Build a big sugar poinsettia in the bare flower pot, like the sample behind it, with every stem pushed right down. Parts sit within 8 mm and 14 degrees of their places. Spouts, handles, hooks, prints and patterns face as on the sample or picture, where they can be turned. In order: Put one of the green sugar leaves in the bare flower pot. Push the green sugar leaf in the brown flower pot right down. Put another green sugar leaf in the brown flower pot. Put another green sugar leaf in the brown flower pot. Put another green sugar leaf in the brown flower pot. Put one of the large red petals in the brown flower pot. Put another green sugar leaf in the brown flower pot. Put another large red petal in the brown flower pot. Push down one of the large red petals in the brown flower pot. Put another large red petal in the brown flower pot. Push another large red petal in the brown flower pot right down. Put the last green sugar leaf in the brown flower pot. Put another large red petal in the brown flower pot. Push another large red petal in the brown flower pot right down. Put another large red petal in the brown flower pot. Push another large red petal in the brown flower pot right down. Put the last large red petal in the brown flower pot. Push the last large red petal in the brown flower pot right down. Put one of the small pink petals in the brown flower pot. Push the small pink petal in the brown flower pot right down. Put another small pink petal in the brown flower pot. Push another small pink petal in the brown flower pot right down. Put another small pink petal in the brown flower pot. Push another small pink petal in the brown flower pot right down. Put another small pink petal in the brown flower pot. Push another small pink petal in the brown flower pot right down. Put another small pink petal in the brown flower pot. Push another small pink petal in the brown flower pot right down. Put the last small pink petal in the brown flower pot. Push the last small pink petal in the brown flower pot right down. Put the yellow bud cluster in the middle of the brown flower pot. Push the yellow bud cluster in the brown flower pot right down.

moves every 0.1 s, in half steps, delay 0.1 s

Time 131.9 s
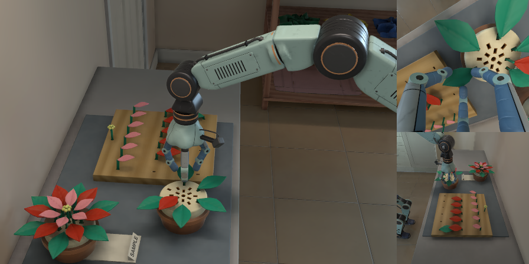C536 R498717512500600494414497450042t500468646i524513647m476515647e574621492

R504464506502512501500t500499500i503502500m497502500
R515468518501536498500t500501500i504503500m497502500
R524484532501562498500m497501500
R528498540501576496500
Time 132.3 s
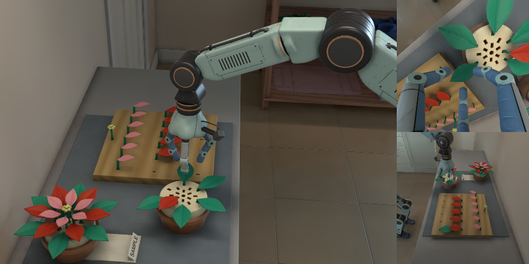C536 R500711515499600496405498468048t500467646i527515646m473517646e576617492

R530504541501580496500
R532504541499582496500
R532504541499582496500t500500501
R532506541499582496500m499500501
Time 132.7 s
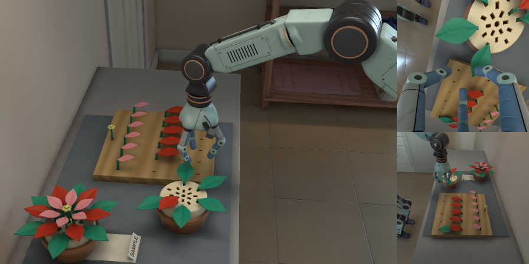C536 R506711524500600496404501527050t500467646i529516646m472517646e580614496

R530506541499582497500
R530506541499582497500
R531506543497582497500
R532508541497582497500
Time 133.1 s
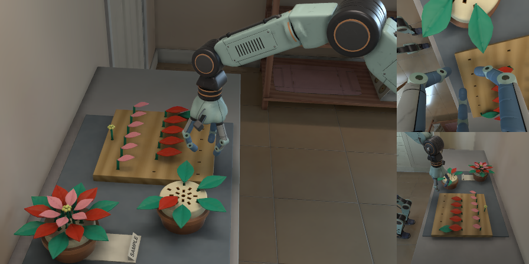C536 R513713533500600495438503578051t500467647i529516646m471517647e582612500

R532508541497580497500
R532506541496580499500
R532506541496580499500
R532506541496582499500
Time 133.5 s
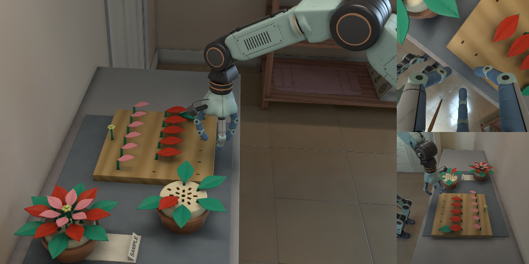C536 R520714542498600493495507600051t500467647i529516646m471517647e585612505

R530508541496582499500
R532506541497582501500
R532506541497582501500
R532506541497582501500
